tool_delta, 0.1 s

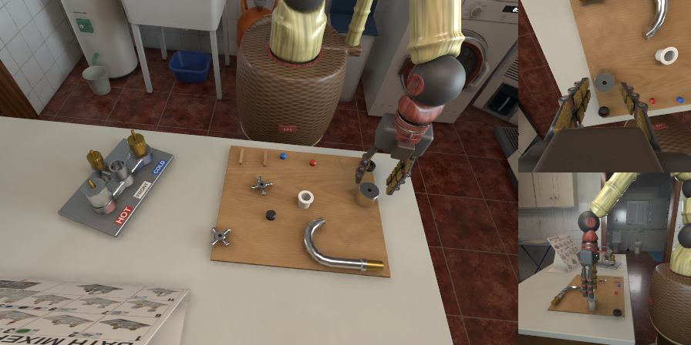R 303 584 430, 0 100 1, -97 0 24, 60. Camera 686, 4 80 60, 100 -5 0

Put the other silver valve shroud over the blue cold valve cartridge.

R500500502
